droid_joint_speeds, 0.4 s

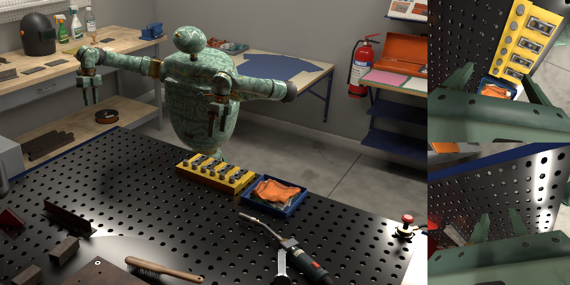R joints 123 57 -89 100 -112 112 -82, 523 -277 232, 17 17 -97, -98 0 -17, 40. L joints 147 72 -111 115 143 -117 -2, 449 362 234, 21 0 -98, -97 -12 -20, 98. Torso joints 250. Base. Camera 1786 1234 1026, -74 -49 -47, -56 83 1

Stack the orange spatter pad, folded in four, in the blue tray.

[0.00, 0.00, 0.00, 0.00, 0.00, 0.00, 0.00, 0.64, 0.00, -0.47, 0.06, 0.15, -0.01, 0.31, 0.55, 0.11, 0.001, 0.000, 0.000, 0.000]
